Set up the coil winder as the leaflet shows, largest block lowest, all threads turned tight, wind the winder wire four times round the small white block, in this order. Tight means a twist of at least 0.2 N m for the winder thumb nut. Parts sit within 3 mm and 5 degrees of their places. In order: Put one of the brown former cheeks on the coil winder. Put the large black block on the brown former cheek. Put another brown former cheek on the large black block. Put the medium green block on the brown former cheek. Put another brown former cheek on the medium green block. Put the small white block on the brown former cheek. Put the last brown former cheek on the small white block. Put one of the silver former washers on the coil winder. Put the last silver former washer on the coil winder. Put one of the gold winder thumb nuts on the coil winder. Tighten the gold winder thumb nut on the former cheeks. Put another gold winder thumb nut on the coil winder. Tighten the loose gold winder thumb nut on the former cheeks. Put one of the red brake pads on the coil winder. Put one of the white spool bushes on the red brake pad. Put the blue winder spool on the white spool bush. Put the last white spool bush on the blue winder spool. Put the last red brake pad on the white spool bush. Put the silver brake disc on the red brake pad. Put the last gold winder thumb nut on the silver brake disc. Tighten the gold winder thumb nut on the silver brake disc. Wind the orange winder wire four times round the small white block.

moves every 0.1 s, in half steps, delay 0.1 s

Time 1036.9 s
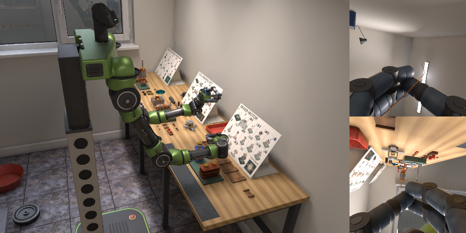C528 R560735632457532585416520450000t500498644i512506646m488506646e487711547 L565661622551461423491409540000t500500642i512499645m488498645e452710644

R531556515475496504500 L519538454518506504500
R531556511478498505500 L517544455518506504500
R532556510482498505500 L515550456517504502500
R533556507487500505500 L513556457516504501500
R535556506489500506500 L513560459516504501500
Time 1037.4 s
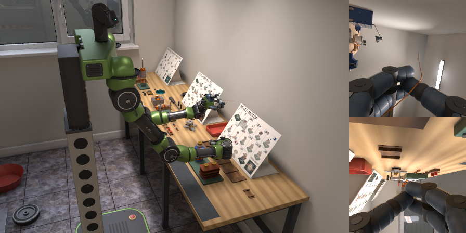C528 R567747635456541580415509449000t500498644i512506646m488506646e496706551 L568670613549471418494405529000t500500642i512499645m488498645e456709643

R529550503 L509556466513502500500
R524540503493498504500 L506548472512502501500
R514524502 L502532483
L500516491
hold
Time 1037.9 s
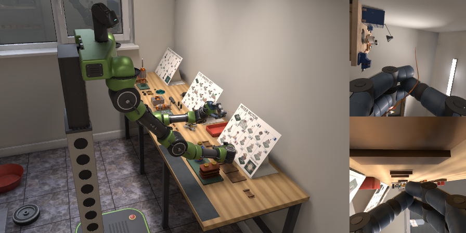C528 R572757635458543580413505451000t500498644i512506646m488506646e506698554 L570681607547478415494403522000t500500642i512499645m488498645e459707642

R501496502
hold
hold
hold
hold
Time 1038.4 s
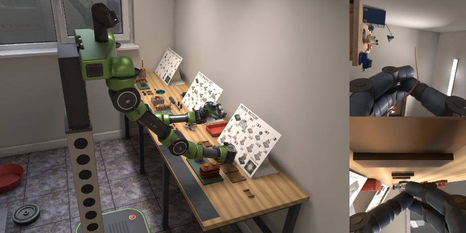C528 R572757635458544579413505451000t500498644i512506646m488506646e507697555 L571681607547478415494403522000t500500642i512499645m488498645e459707642

R489494497
R485494492
R485496492
R487496493
hold
